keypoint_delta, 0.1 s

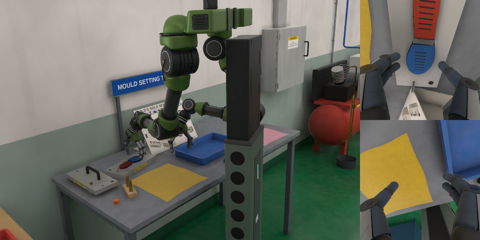R -31 708 1750, 0 100 0, 87 0 50, 91, tips 0 -55 145, 12 53 146, -12 54 146. L -302 766 1833, 0 100 0, -86 0 52, 79, tips 0 47 145, 12 -48 147, -12 -49 146. Base. Camera 833, -2 30 95, 100 5 0

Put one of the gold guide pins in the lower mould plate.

R500500499497500499504500503t500500500i500501500m500500500 L503474451498501484503501513t500500500i500501500m500502500 B500500500
